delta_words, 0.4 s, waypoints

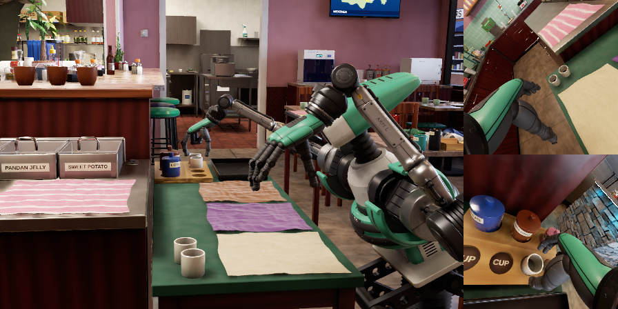R -126 359 1968, 0 100 -2, -97 0 23, 62, tips 15 8 125, 24 85 126, 6 85 126, -10 40 66, -22 39 59. L 105 237 997, -1 100 0, 99 1 13, 96, tips 15 12 123, 21 -106 124, 4 -106 125, -13 -107 122, -28 -104 102. Base. Camera 432, 0 18 98, 100 -2 0

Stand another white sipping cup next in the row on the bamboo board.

R right 12 up 28 near 23 open 1t500500500i500500500m500499500r500500499l500500500 L right 0 B500500500
